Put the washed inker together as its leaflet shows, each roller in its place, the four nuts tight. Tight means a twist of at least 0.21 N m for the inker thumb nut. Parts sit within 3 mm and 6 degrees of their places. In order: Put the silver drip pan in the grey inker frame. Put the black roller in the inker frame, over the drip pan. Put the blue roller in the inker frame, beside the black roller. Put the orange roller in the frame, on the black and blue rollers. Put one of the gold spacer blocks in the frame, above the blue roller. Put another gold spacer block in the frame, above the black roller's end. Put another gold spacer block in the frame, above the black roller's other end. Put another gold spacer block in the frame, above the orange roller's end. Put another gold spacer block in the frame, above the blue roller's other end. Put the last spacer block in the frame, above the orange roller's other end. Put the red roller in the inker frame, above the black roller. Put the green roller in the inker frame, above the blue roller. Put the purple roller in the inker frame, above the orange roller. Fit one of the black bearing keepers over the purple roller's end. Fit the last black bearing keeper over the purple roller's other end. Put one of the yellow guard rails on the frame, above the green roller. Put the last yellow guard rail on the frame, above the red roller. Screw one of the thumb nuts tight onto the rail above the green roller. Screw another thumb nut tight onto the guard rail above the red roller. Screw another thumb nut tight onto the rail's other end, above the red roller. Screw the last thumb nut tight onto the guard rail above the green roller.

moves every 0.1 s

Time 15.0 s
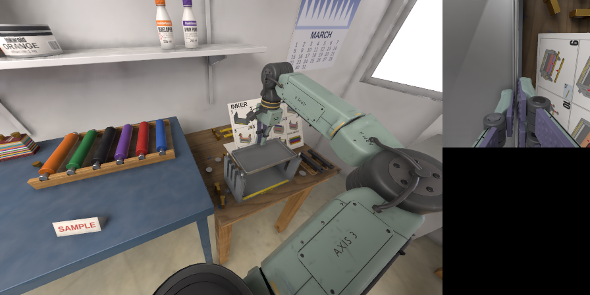C539 R542589371500600500459500591003e570549288 E485539

hold
hold
R500502500497500499500
R500506500495500498500
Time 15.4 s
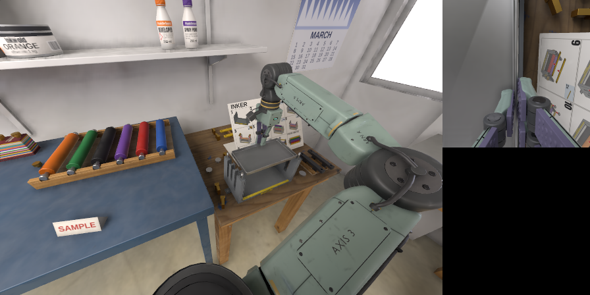C539 R542589371500600499460501591003e570549288 E485539

R499512501
R500517501
R500526500
R500532499
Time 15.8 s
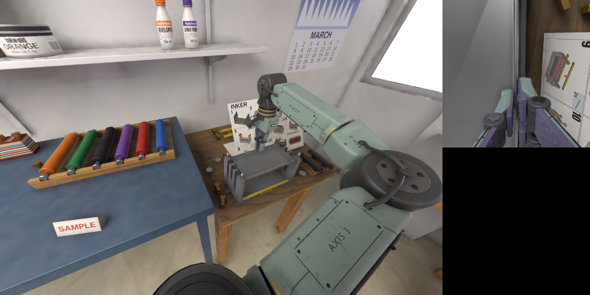C539 R542598371502600496460504591003e570552290 E485539

R500536500
R500536500
R500536500
R500533500
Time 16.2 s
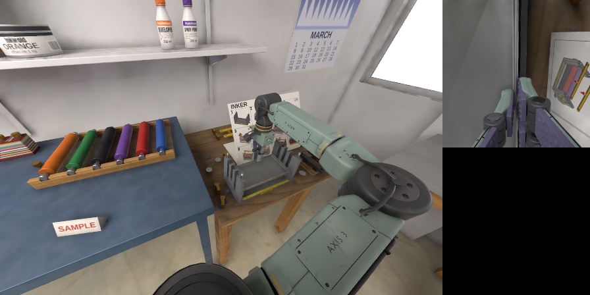C539 R542614371502600496460504591003e573559289 E485539

R500526499
R500518499
R500509500
hold
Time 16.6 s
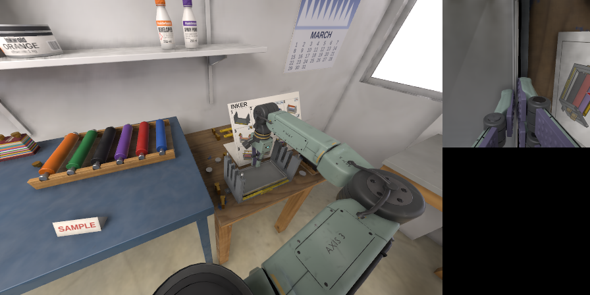C539 R542621371502600496460504591003e574563289 E485539

R500499500
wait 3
R500500500
R500502500
R500504500
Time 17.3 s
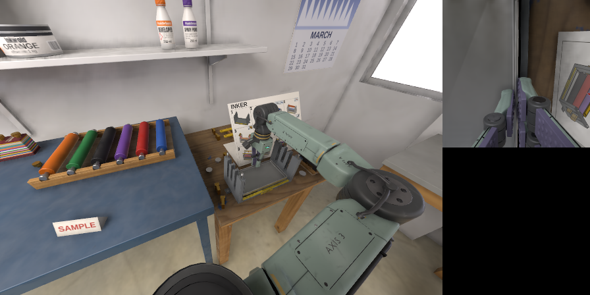C539 R542621371502600496460504591003e574563289 E485539

R500504500
R500504500
R500504499
R500503499
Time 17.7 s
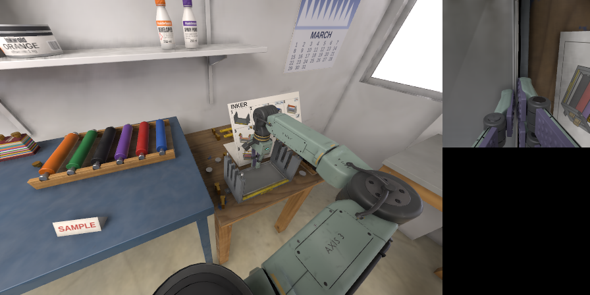C539 R542623371502600496460504591003e574564289 E485539

hold
hold
R500500500500500499540
R500500500500500499540
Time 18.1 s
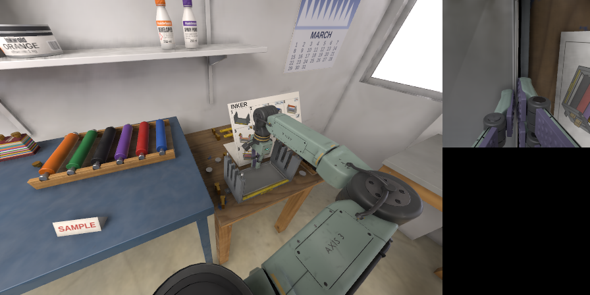C539 R542623371502600496460504591005e574565289 E485539

R500500500500500500540
R500501500500500500540
R500501501500500500537
R500501501
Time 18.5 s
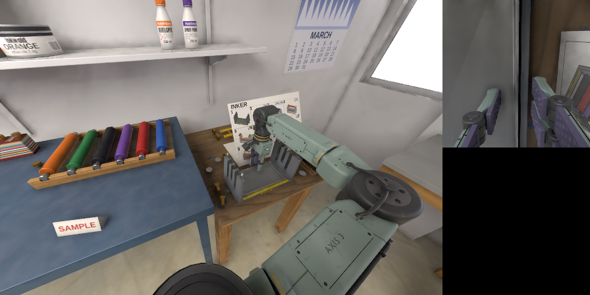C539 R542623371502600496460504591032e574564290 E485539

hold
hold
hold
hold
R500499500
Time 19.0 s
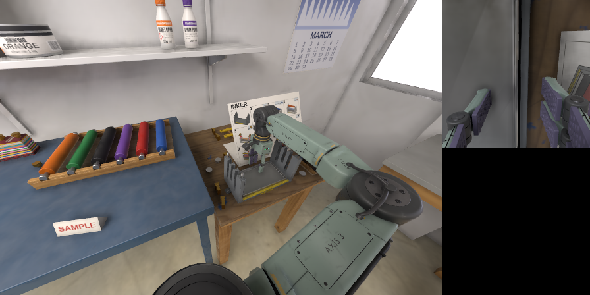C539 R542623371502600496460504591052e574565289 E485539

R500491500
R499481500
R493470500500502500500
R485462499500505500500
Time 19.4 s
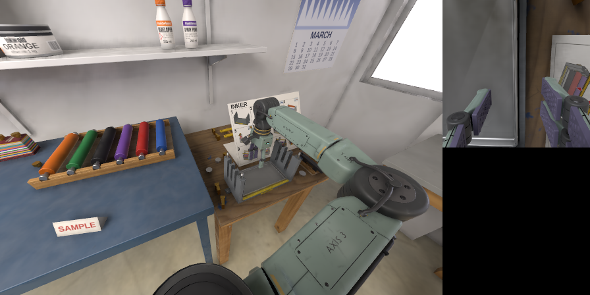C539 R540614371501600496462504592052e573561290 E485539

R474458498500508500500
R464457498500510500500
R460457497500512500500
R461457497500512500500
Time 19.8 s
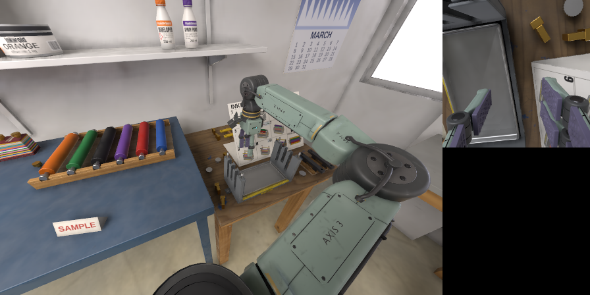C539 R525595369501600496477504597052e568551293 E485539

R460456497500512500500
R460459497500512501500
R457468497500513501500
R455479497500514500500
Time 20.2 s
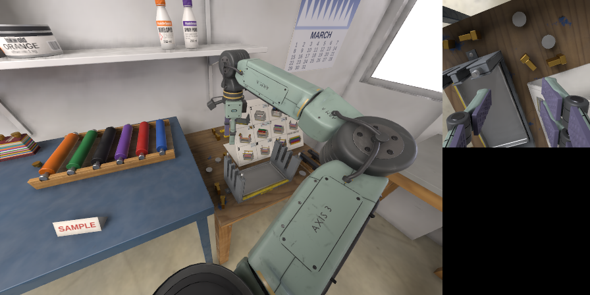C539 R510581368500600497492503600052e559540298 E485539

R449487497500516500500
R445491496500517500500e477497522
R442493495501517500500e475499524
R442493496501517501500e472502525
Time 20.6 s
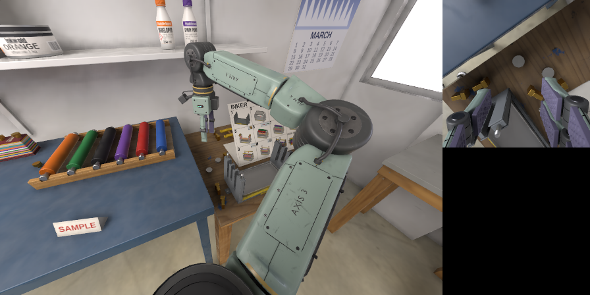C539 R483576366500600497520502598052e548537306 E485539

R442492496500518501500e468499523
R442493496500518501500e465496521
R442493496501518500500e463499522
R441494495501518500500e460499521
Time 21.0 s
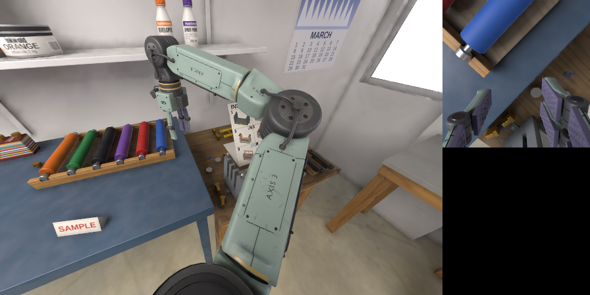C539 R458572364499600498546502589052e533536316 E485539

R440496495501518500500e457496517
R442499496501518500500e456503517
R442500496501518500500e454505516
R442500496501517500500
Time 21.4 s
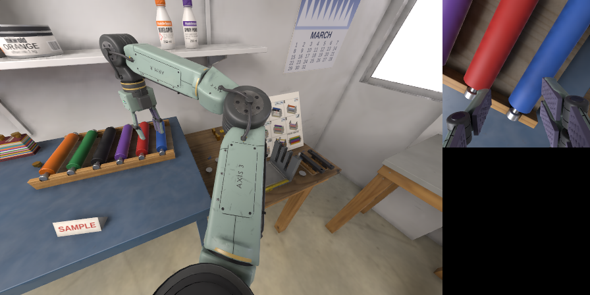C539 R433572362500600499568501574052e513536324 E485539

R442500495501517500500
R442500495501518501500
R442500496501518501500
R443500496501518500500
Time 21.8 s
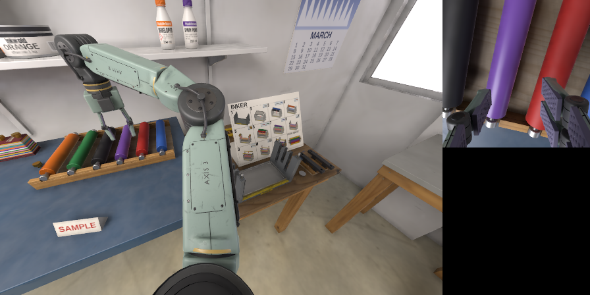C539 R407572360500600499585501553052e490535325 E485539

R444500496501517500500
R452501497501515500500
R464504498501511500500
R476506499501507501500
